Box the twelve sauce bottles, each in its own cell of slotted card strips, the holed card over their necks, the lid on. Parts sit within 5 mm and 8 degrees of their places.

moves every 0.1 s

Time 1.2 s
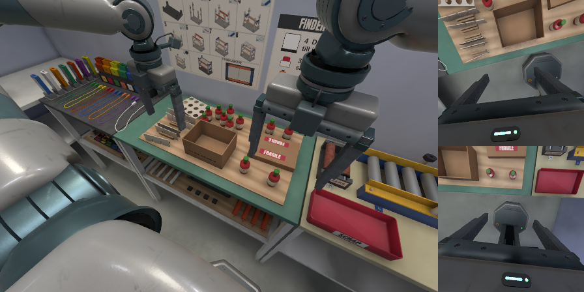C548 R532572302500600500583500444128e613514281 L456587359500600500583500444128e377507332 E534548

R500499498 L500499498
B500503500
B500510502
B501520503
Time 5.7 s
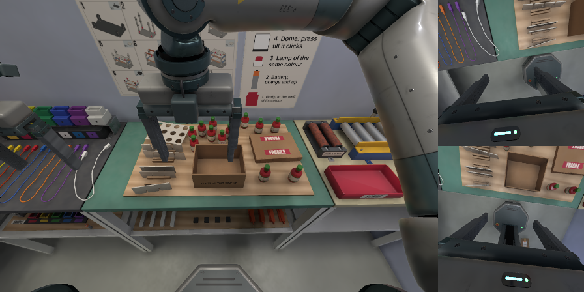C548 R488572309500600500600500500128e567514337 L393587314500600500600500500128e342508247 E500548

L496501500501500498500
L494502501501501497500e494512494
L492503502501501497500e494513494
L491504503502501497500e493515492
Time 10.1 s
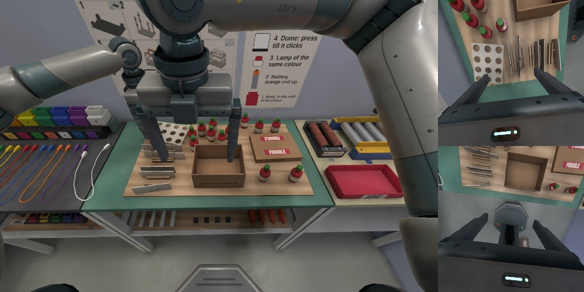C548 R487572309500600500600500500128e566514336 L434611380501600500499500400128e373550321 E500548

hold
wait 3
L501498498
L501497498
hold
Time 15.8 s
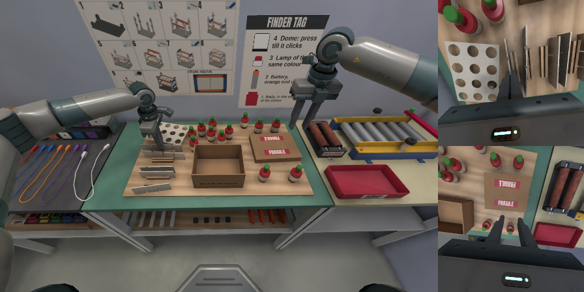C548 R571603368500600500600500501037e634549312 L434644380500600500499500400002e373566320 E500548

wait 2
L500496499
L500492499
L500482499
L500471499
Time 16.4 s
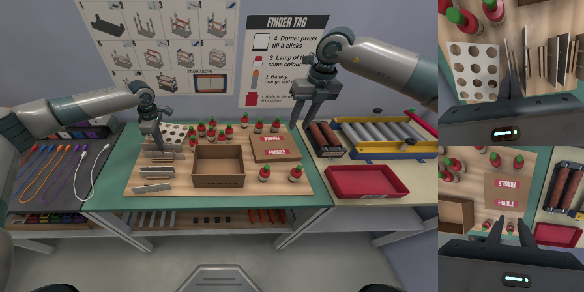C548 R571603368500600500600500501037e634549312 L434642380500600500498500400002e373565320 E500548

L504458498
L510446495500499500500
L522442491500498500500e510473510
L537447485500496500500e518474515
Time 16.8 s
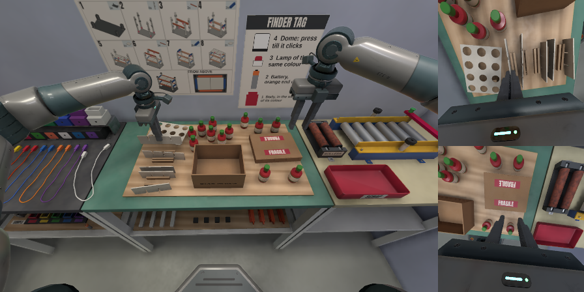C548 R571603368500600500600500501037e634549312 L436628379500600500499500400002e373558321 E500548

L550459481500495500500e525479519
L559473478500494500500
L564485475499493500500
L567493474499493500500
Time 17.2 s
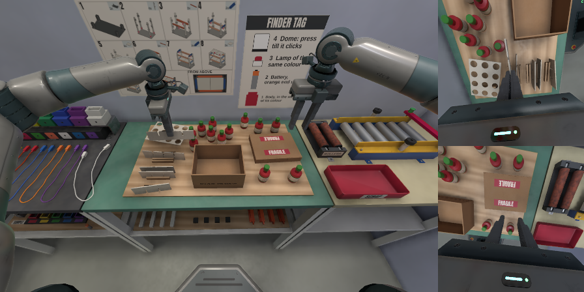C548 R571604368500600500600500501037e634549312 L453617373500600500506500400002e381553327 E500548

L568497474500492500500
L568499474500492500500e547499524
L567499474500492500500
L567499474500493499500
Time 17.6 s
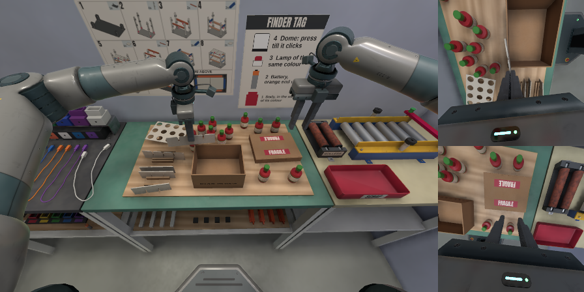C548 R571603368500600500600500501037e634549312 L475617365499600500514500401002e396552335 E500548

L563499476500494499500
L556500478500494499500
L544501482500495500500
L531502487
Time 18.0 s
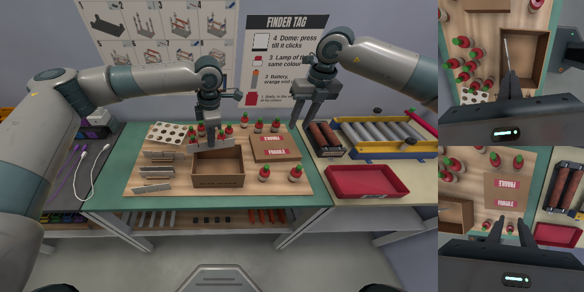C548 R571603368500600500600500501037e633549312 L493617358499600500521500402002e410553340 E500548

L518502492500498499500
L509501495
hold
hold
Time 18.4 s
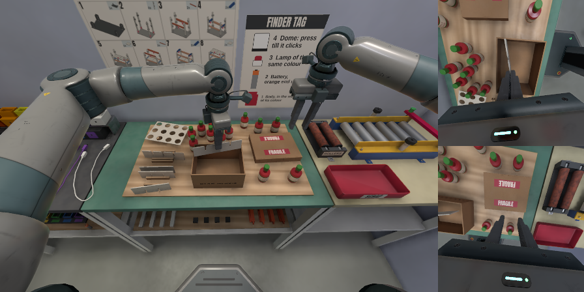C548 R571603368500600500600500501037e634549312 L498617356500600500523500403002e414553341 E500548

hold
L499507499
L498515499500502500500
L498528499500508500500
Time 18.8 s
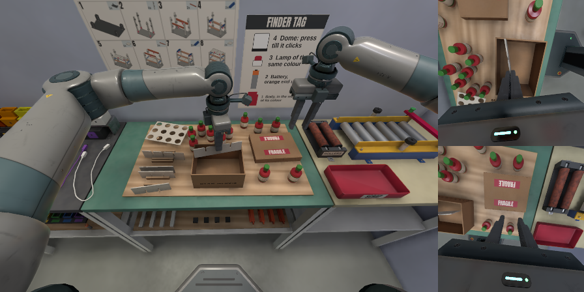C548 R571603368500600500600500501037e633549312 L498620356500600500522500402002e414555341 E500548

L498538499500514500500
L499545499500517500500e502524499
Re499498501 L499547499501517500500
L499541499501512500500
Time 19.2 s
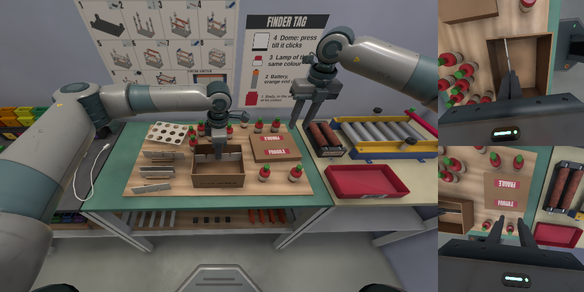C548 R571603368500600500600500501037e634549312 L498634356500600500505500400002e415561341 E500548

L499534499
L500525499
R499499499 L500517499
L500509499
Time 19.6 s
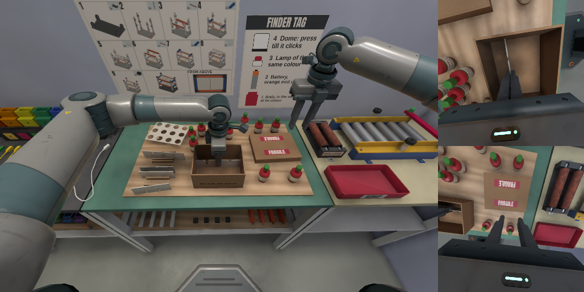C548 R571604368500600500600500501037e634549312 L498643356500600500501500400002e415567340 E500548

L500504499
hold
hold
hold
hold
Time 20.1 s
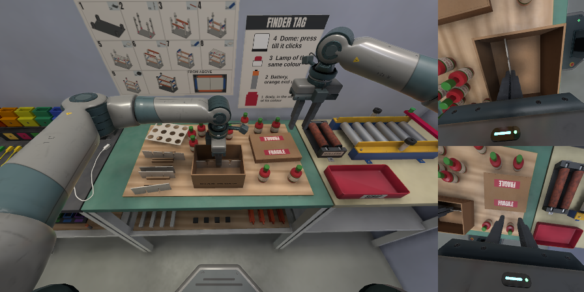C548 R571604368500600500600500501037e634549312 L498643357500600500501500400002e415568340 E500548

L499500499500501500510
hold
hold
L499499499500500500500
L499498499
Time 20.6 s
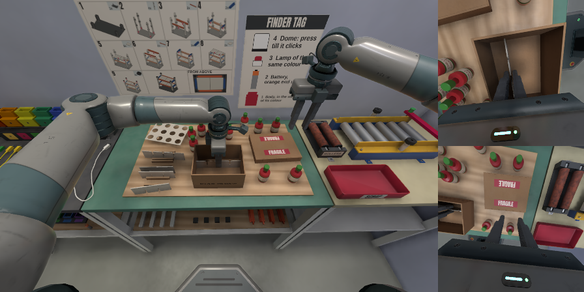C548 R571604368500600500600500501037e634549312 L498644356500600500500500400012e415568340 E500548

L499494499
L499489499
L499478499
L497468500
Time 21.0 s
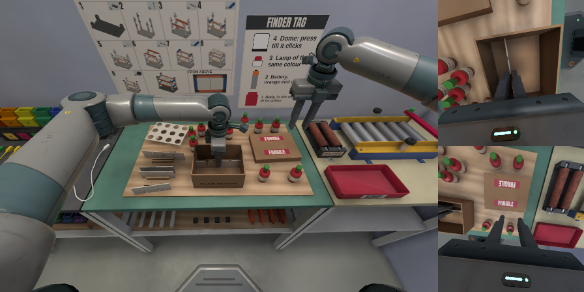C548 R571604368500600500600500501037e634549312 L498641356500600500500500400012e415566340 E500548

L487458502
L474455505500501500500
L458461507
L446470510500502500500
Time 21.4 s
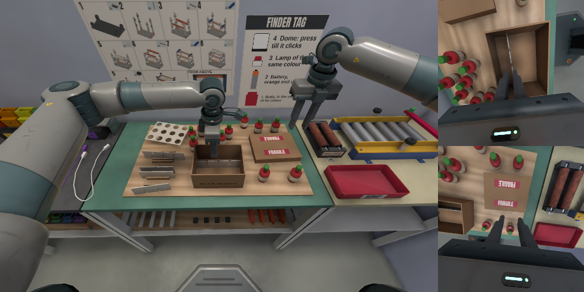C548 R571604368500600500600500501037e633549312 L492628358500600500500500400012e409559339 E500548

L438482512500503500500
L434490512
L433496512500503500500e449494477
L432498513500503501500
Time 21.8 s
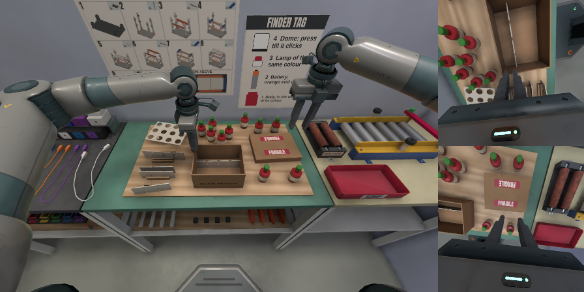C548 R571603368500600500600500501037e634549312 L472624362501600500497500400012e392556333 E500548

L432499513500503501500
L433501513500503500500
L435508512
L440515511500502500500
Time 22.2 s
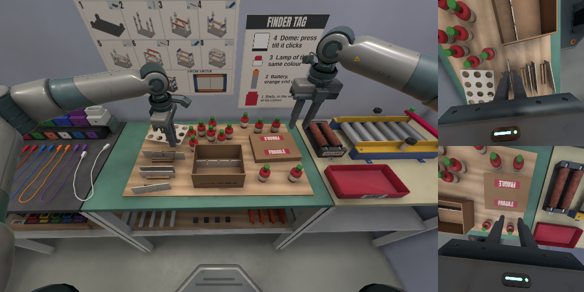C548 R571603368500600500600500501037e634549312 L452624367501600500494500400012e377556324 E500548

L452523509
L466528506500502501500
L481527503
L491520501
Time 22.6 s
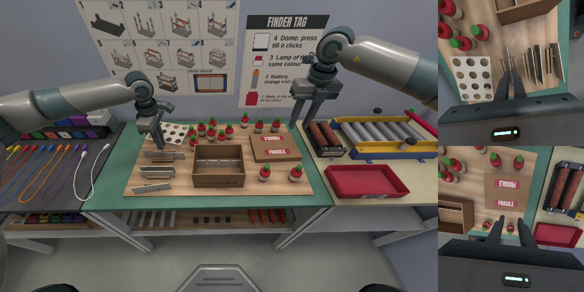C548 R571603368500600500600500501037e634549312 L439632369500600500492500400012e371560319 E500548

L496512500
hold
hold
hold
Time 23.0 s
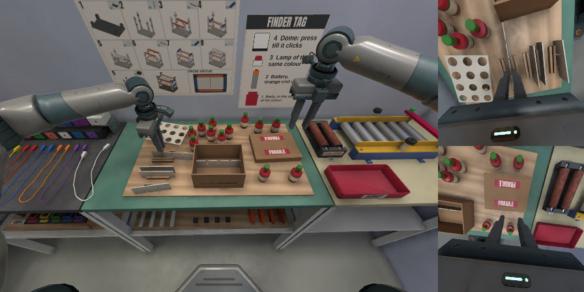C548 R571603368500600500600500501037e634549312 L438635370500600500491500400012e370561319 E500548

hold
L505500498
L511499498
L519499497e512498510
L524499497
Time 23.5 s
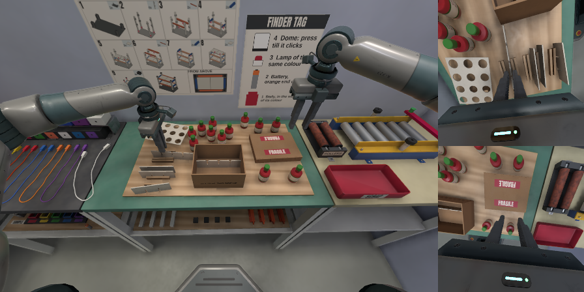C548 R571603368500600500600500501037e634549312 L441635369500600500491500400012e372561320 E500548

L523499497
L518499498
L511499499
hold
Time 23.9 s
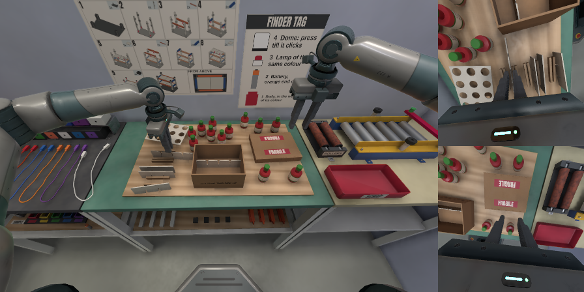C548 R571603368500600500600500501037e634549312 L447635369500600500491500400012e375561323 E500548

hold
hold
L501504499
L501509499500499500500
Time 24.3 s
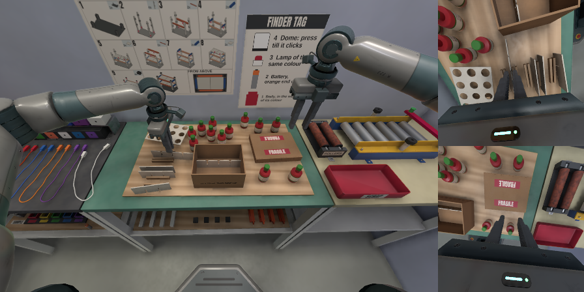C548 R571603368500600500600500501037e634549312 L447636369500600500491500400012e376561323 E500548

L501516499
L500519499
L500519498
L500515498
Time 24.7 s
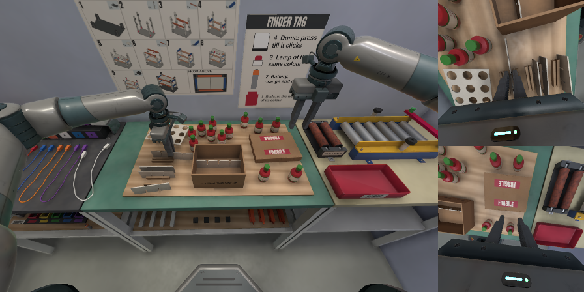C548 R571603368500600500600500501037e634549312 L448642369500600500492500400012e376564323 E500548

L500509499
hold
hold
hold
hold
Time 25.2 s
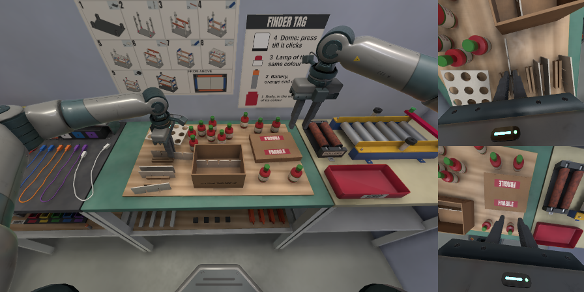C548 R571603368500600500600500501037e634549312 L448643369500600500492500400012e377566323 E500548

R499499498500502501500 L500499499500500500488
R497499497499505501500
R495500494498510503500 L500495499
R492501492496515504500 L499489499
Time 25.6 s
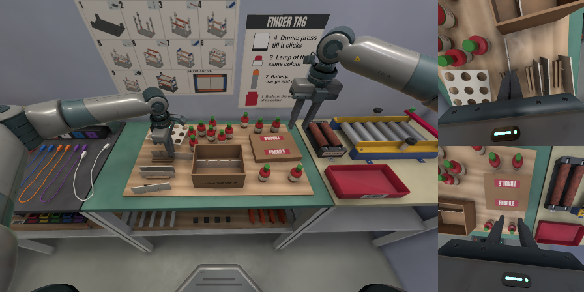C548 R570603367498600499600502494037e634549312 L448643369500600500492500400002e377566323 E500548

R490502490495519505500 L499477499
R489502489495521505500 L500466499
R488501489494522505500 L500454499
R488501489494523506500 L502445498e499470502
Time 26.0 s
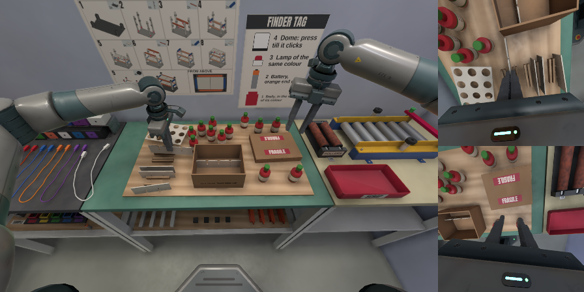C548 R567604364492599494596506472037e634550312 L448632369500600500492500400002e376561323 E500548

R488502489494523506500 L508441495500499500500
R488502488494523506500 L518441490500497500500
R488502488494523506500e505503496 L533452483500494500500
R487502489494524506500 L547467476500492500500
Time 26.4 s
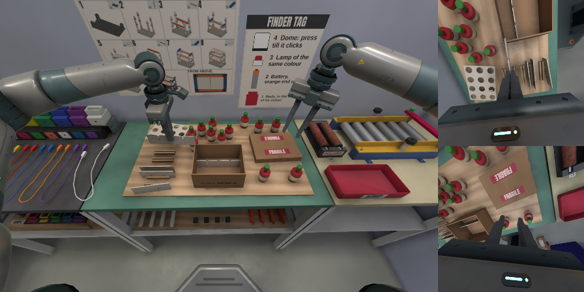C548 R563605361483598491585509448037e636552311 L454615366500600500496500400002e378552325 E500548

R487502489494524506500 L556481472500490500500
R487502490494523506500 L561491470499489500500
R488501490494523506500 L563496469499489500500
R488501490494523506500 L563499468500489500500
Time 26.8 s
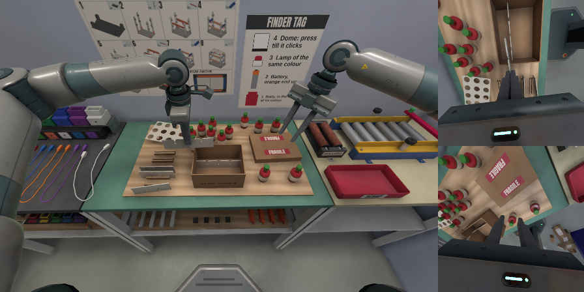C548 R559606358475596490568510427037e638553308 L473612357499600500508500400002e390549332 E500548

R487501490495523506500 L562500468500489499500e549498521
R487501489495523506500 L560502469500489499500
R487501490494523506500e508503491 L553506473500490499500
R487501490494523506500e507504491 L544509477500492499500
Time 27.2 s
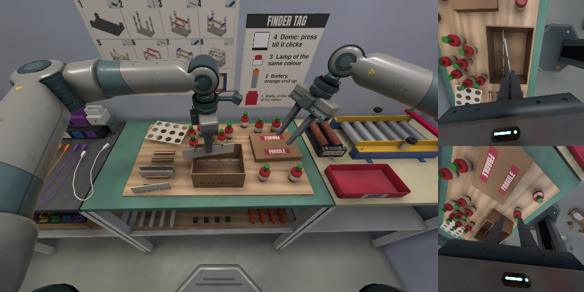C548 R555606355466594492547509412037e640554305 L492613348499600500520500402002e406548339 E500548

R487501490494523506500e507502491 L530512484
R486501491494523506500 L517512490500497499500
R487502491494523506500 L508509494
R487501491494523506500
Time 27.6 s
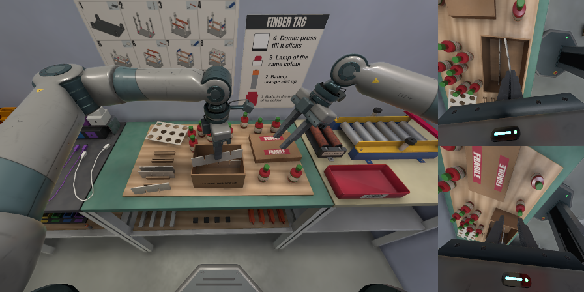C548 R551608353459591495522505403037e643556302 L498617345500600500523500403002e413551341 E500548

R489501492495521505500 L500501498500500500500
R491500493496518504500
R492500494497513503500
R494500496498509502500
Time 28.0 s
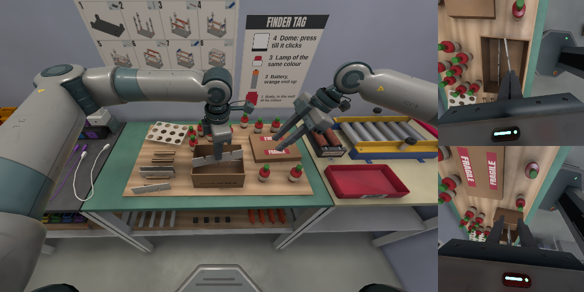C548 R548608351454589499503501400037e645557299 L498617345500600500523500403002e413551341 E500548

hold
hold
hold
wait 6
L499506500
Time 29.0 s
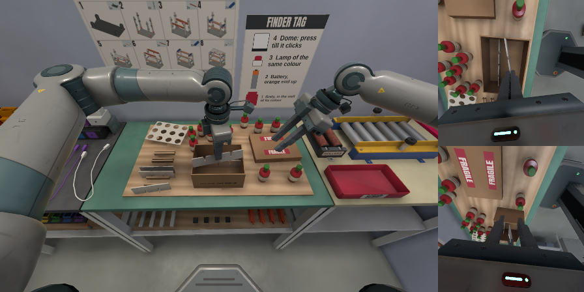C548 R548608351453589500500500400037e645557298 L498618345500600500523500403002e413551341 E500548

L499515500500502500500
L499528499500508500500
L499538499500514500500
L499544499500517500500
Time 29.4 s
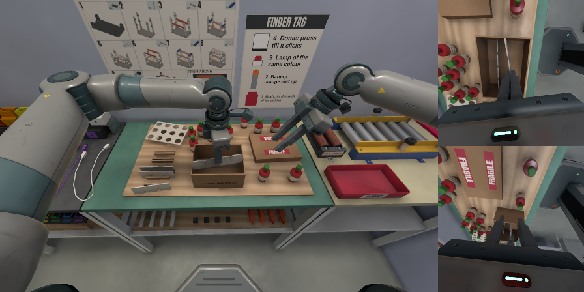C548 R548608351453589500500500400037e645557298 L498625345500600500516500401002e413556341 E500548

L499546499500517500500
L499540499501513500500
L499533499
L500524499
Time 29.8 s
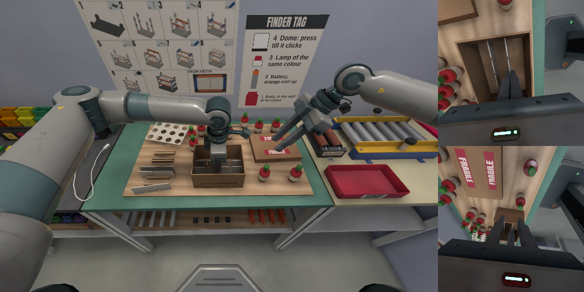C548 R548608351453589500500500400037e645557298 L498638345499600500501500400002e414564340 E500548

L500517499
L500510498500500499500
hold
hold
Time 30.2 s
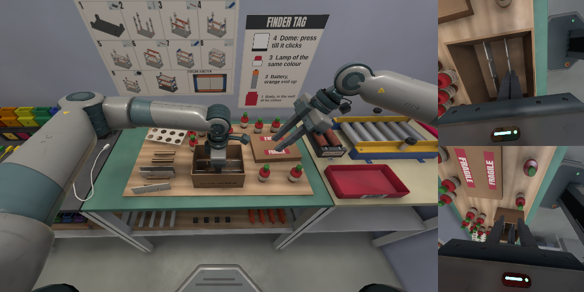C548 R548608351453589500500500400037e645557298 L498643345500600500500500400002e414567340 E500548

hold
hold
L499500499500500500510
hold
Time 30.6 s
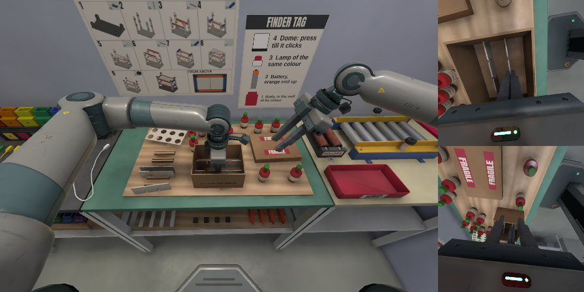C548 R548608351453589500500500400037e645557298 L498643345500600500500500400012e414567340 E500548

hold
hold
L500498499
L500494499
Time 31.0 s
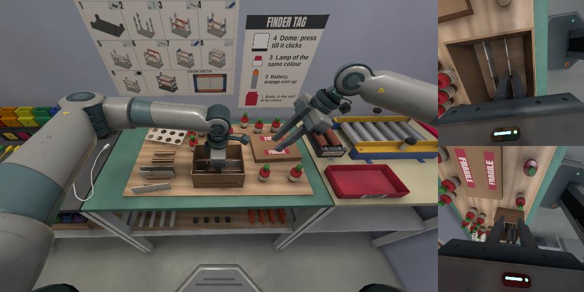C548 R548608351453589500500500400037e645557298 L498643345500600500500500400012e414567340 E500548

L499489500
L499479500
R498499499 L497469500
R492500498 L487459500
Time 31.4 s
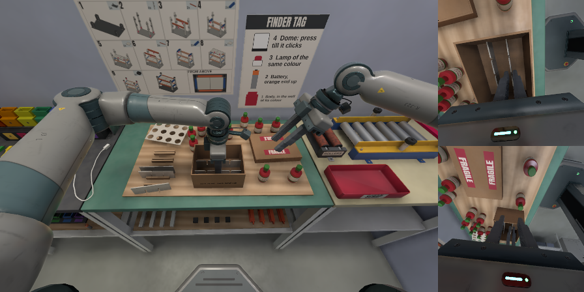C548 R548608351453589500500500400037e645557298 L498636345500600500500500400012e413564340 E500548

R483501498 L473455501
R466503498 L456460502e458473489
R450506499500500500500 L443471503
R440512499 L435482504
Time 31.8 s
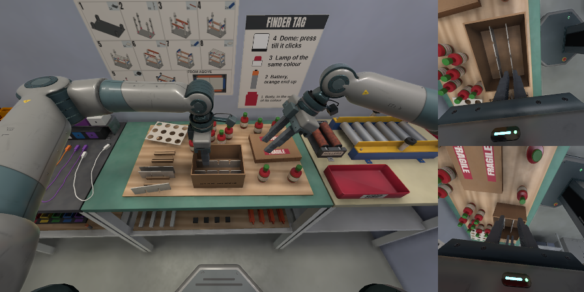C548 R537610351453589500500500400037e641558304 L484625346500600500500500400012e402556338 E500548

R439519498 L432491505
R447527498e467515532 L431496505500499500500
R457533498e472517525 L431498504
R467537498 L431499504
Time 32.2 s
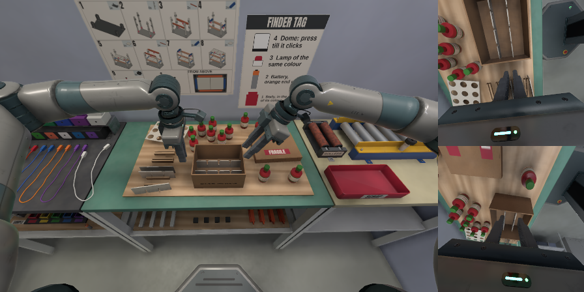C548 R521619351454589500500500400037e631562315 L463623348501600500501500400012e383555328 E500548

R474536498 L431501504
R481531498 L433507504e453502462
R486523499 L438515504e458506463
R492514499 L451523503e468509470
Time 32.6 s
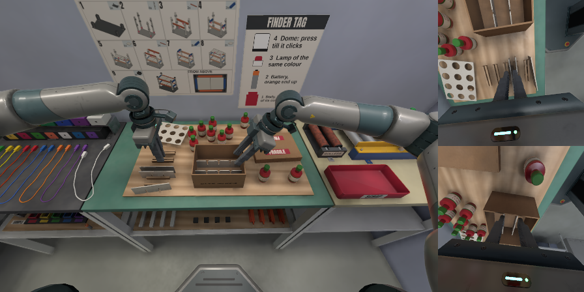C548 R515628351453589500500500400037e626568318 L443626350501600500501500400012e367555316 E500548

L465529502
L480526500
L490521500500499501500
L497512499
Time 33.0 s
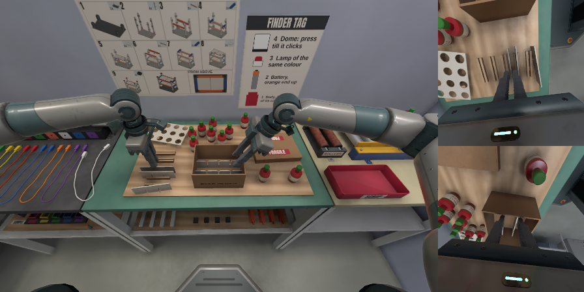C548 R515630351453589500500500400037e625569319 L436635350500600500502500400012e361559310 E500548

L499506499
hold
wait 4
R501499499 L501499499
L502499499
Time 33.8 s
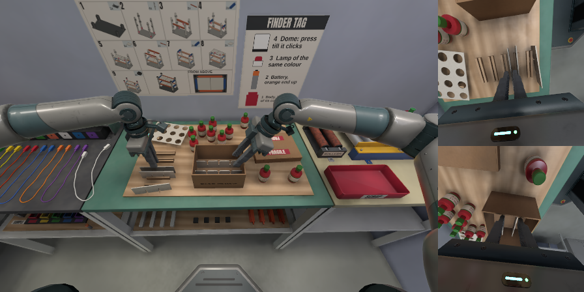C548 R515630351453589500500500400037e625569319 L436636350500600500502500400012e361560310 E500548

hold
hold
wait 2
R498503499 L500503499
R495508499 L501509499
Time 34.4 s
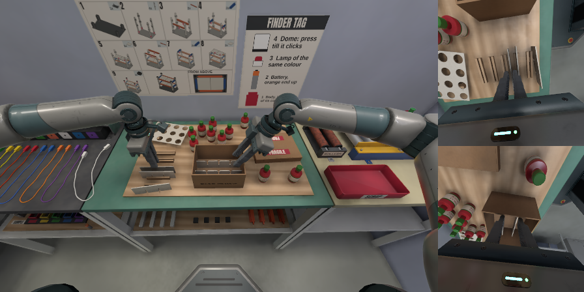C548 R515630351453588500500500400037e625569319 L436636350500600500502500400012e361560310 E500548

R492514500 L501516499
R490517500 L501520499
R491516500 L500519499
R494513499 L500515499
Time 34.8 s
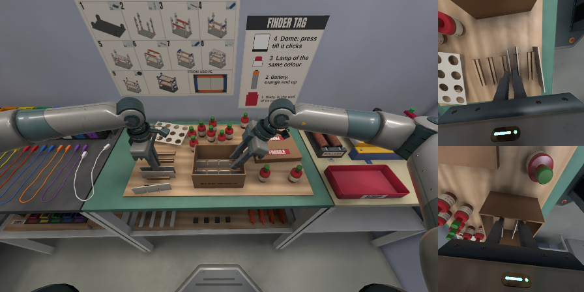C548 R512635351453588500500500400037e623572320 L436642350500600500502500400012e362563310 E500548

R497510499 L500509499
R499508499
R500505499
hold
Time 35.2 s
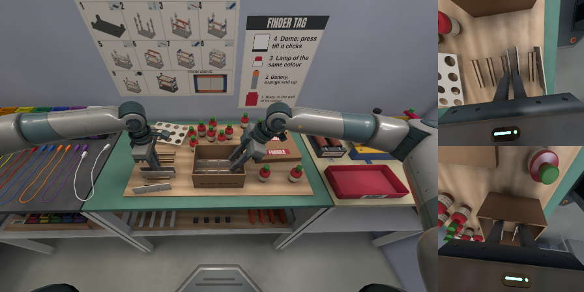C548 R511637351453588500500501400037e622574320 L436644350500600500502500400012e362565311 E500548

hold
L500499499500501500488
R500502499499500500500
hold
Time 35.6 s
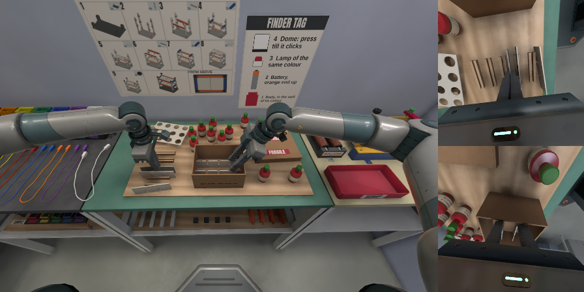C548 R511637351453588500500501400037e622574320 L436644350500600500501500400001e362565311 E500548

L500499499500500500500
L500497499
L500485499500499500500
L501471500500498500500
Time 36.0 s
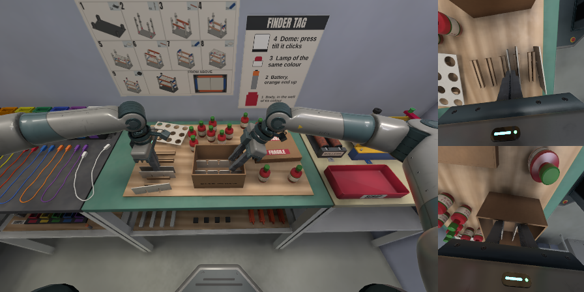C548 R511637351453588500500500400037e622574320 L436643350500600500502500400001e362564310 E500548

L502461500500492500500
R501502498 L504459499500485500500e503479505
L507461499500479500500
L511464499500477500500
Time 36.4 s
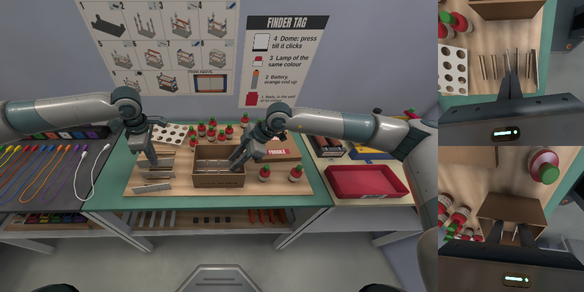C548 R511637351453588500500500400037e622574320 L437631350500600500514500401001e362558311 E500548

L516468499500476500500
L519471500500476500500
L523476500500476500500
L527480500500475500500
